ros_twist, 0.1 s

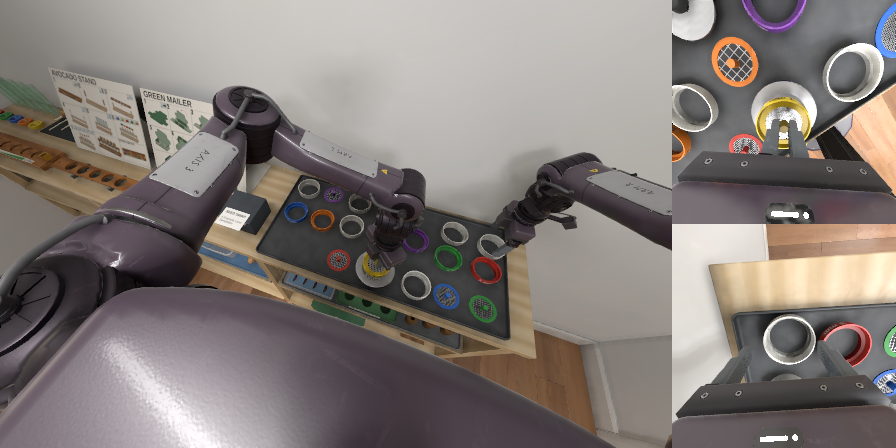R 606 -327 56, 0 0 -100, -100 -3 0, 95. L 402 -2 70, 0 0 -100, -71 -71 0, 12. Base. Camera 122 23 667, 50 19 -84, 35 -94 0

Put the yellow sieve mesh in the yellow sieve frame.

right_twist: {linear: {x: -0.010, y: -0.011, z: -0.007}, angular: {x: 0.01, y: 0.00, z: 0.75}}
right_gripper: {position: 0.095}
left_twist: {linear: {x: 0.000, y: 0.000, z: 0.000}, angular: {x: 0.00, y: 0.00, z: 0.00}}
left_gripper: {position: 0.008}
cmd_vel: {linear: {x: 0.000, y: 0.000}, angular: {z: 0.00}}
